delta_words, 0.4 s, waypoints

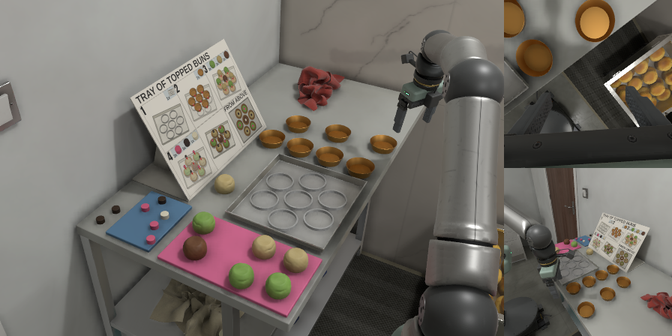R 424 708 1172, -6 99 11, 88 0 48, 94. Base. Camera 863, 0 59 81, 100 0 0

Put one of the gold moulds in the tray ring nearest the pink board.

R left 35 down 97 away 106 tipaway 4 cw 13 tipleft 2
